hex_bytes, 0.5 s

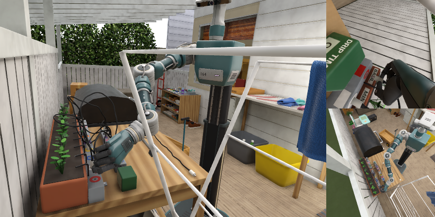R -192 324 533, -90 44 -8, 12 5 -99, 2, tips 19 34 107, 18 57 108, 7 45 63, -10 43 56, -22 42 51. Base. Camera 421, 2 25 97, 100 -6 0

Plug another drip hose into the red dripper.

88A81284E8177E97D7FFF800800800800800800800800800800800800800800800800800800
